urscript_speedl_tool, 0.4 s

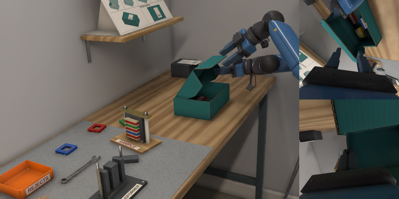R 265 462 1504, -86 20 46, -47 3 -88, 6. L 268 365 1357, -68 64 36, 4 53 -85, 49. Base. Camera 595, -2 36 93, 100 7 0

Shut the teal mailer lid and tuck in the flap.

speedl(in_tool([0.000, 0.000, 0.000, 0.00, 0.00, 0.00]), a=5) # right
rq_move(255) # right
speedl(in_tool([-0.027, -0.066, 0.023, -0.28, 0.54, -0.96]), a=5) # left
rq_move(122) # left
set_base([0.000, 0.000, 0.000])
